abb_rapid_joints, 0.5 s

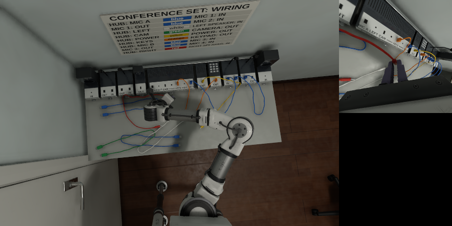R joints 31 109 -103 120 73 -90 43, 714 114 157, 43 -34 -83, 60 -57 55, 10. Torso joints 670. Base. Camera 489 109 1319, 13 1 -99, 4 -100 0
MoveAbsJ [30.7,108.9,-102.6,119.8,73.4,-90.2,42.6], vmax, fine, tool0;
g_MoveTo 10.5;
Set_torso [670.0];
Set_base [0.0,0.0,0.0];

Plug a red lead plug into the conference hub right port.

MoveAbsJ [47.8,101.6,-97.2,122.8,59.9,-75.9,57.7], vmax, fine, tool0;
g_MoveTo 0.4;
Set_base [0.2,-0.1,0.0];
